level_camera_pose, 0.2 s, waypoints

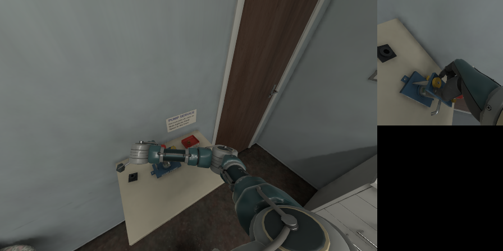R -188 573 407, 30 94 18, -50 -1 87, 13, tips 15 26 124, 17 63 126, 6 45 63, -10 43 56, -22 42 50. Base. Camera 1619, 0 65 76, 100 0 0
R453643352530594518450499587013t500500500i500500500m500500500r500500500l500500500 B500500500

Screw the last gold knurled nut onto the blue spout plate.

R453644352530594518450499587000t506529489i503473488r499500500
